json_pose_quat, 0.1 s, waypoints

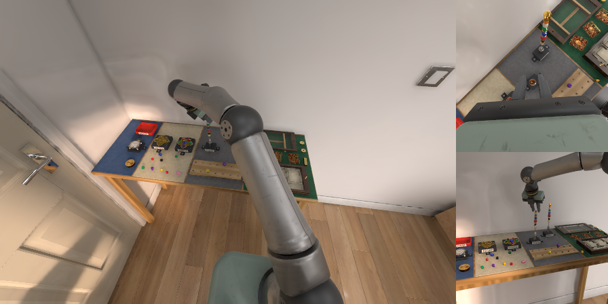R 660 357 209, 39 -33 -86, -64 -77 0, 23. Camera 10 161 742, 65 10 -76, 15 -99 0
{"arm": {"position": [0.660, 0.357, 0.209], "rotation": [0.090, 0.907, -0.330, 0.247], "gripper": 0.023}}

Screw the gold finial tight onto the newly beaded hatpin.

{"arm": {"position": [0.642, 0.363, 0.209], "rotation": [0.088, 0.907, -0.329, 0.247]}}
